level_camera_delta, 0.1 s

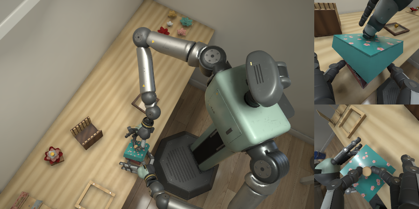R 52 1364 353, -31 78 -55, -39 42 82, 15, tips 0 -17 144, 23 82 144, 0 16 146, -23 84 143. L 71 1427 308, -36 50 79, 91 0 41, 95, tips 0 57 145, 23 -103 129, 0 -56 147, -23 -99 133. Base. Camera 1494, 11 91 40, 99 -12 0

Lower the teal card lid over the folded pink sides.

R500500500500500500485t500515494i500500500m500477490r500503498 L495500510500500500501t500500500i500500500r500495496 B500500500
